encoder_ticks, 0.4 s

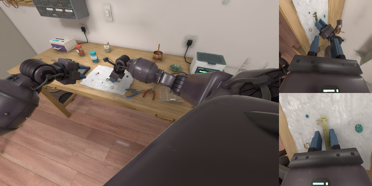R joints 48 40 -23 82 -128 64 -10, 762 -253 22, 46 30 -84, 57 -82 2, 26. L joints 71 30 -47 94 -125 50 88, 707 -89 192, 41 -71 -57, 15 -57 81, 36. Torso joints 179. Camera 213 -48 502, 52 -41 -75, -62 -78 0
2595,2506,1784,2976,591,2776,1931,26,2861,2392,1512,3115,626,2621,3047,36,179

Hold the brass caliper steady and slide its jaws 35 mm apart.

2597,2506,1782,2976,588,2779,1932,26,2865,2392,1513,3116,625,2623,3048,36,178
